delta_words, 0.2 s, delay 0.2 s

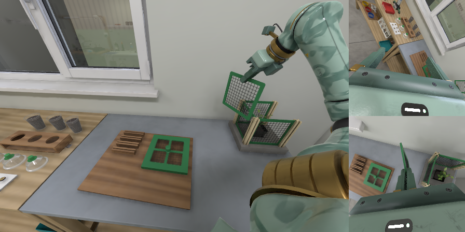R 273 161 477, -23 81 54, 92 -1 40, 3. L -403 98 -186, -40 50 77, 66 -42 62, 110. Base. Head -42 35. Camera 523, 0 58 82, 100 0 0

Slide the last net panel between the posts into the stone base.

R right 103 up 19 away 15 cw 11 close 3 L right 0 B500500500
